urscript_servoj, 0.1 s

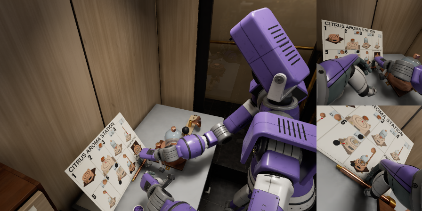R joints 41 -8 -48 63 -33 -56 61, 560 79 882, 36 -7 -93, 93 2 36, 21, tips 13 28 125, 23 64 126, 6 63 125, -10 40 66. L joints 16 74 -27 112 102 -29 17, 396 217 1013, -7 -71 -70, -100 9 0, 44, tips 15 -17 124, 24 -76 125, 6 -76 125, -10 -40 66. Torso joints 531. Base. Camera 139 681 1749, 37 -74 -55, -91 -41 -5
servoj([0.7132, -0.1432, -0.8448, 1.0936, -0.5694, -0.9844, 1.0592]) # right
rq_move(200) # right
set_thumb([0.013, 0.028, 0.125]) # right
set_index([0.023, 0.064, 0.126]) # right
set_middle([0.006, 0.063, 0.125]) # right
set_ring([-0.010, 0.040, 0.066]) # right
servoj([0.2819, 1.2868, -0.4710, 1.9552, 1.7829, -0.5066, 0.2884]) # left
rq_move(137) # left
set_thumb([0.015, -0.017, 0.124]) # left
set_index([0.024, -0.076, 0.125]) # left
set_middle([0.006, -0.076, 0.125]) # left
set_ring([-0.010, -0.040, 0.066]) # left
set_torso([0.531])
set_base([0.000, 0.000, 0.0000])

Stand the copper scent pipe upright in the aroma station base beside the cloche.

servoj([0.7242, -0.1392, -0.8604, 1.0657, -0.5684, -0.9704, 1.0883]) # right
rq_move(194) # right
set_thumb([0.016, 0.026, 0.125]) # right
servoj([0.2867, 1.2842, -0.4704, 1.9523, 1.7831, -0.5109, 0.2882]) # left
set_ring([-0.010, -0.041, 0.065]) # left
set_base([0.000, 0.000, 0.0001])
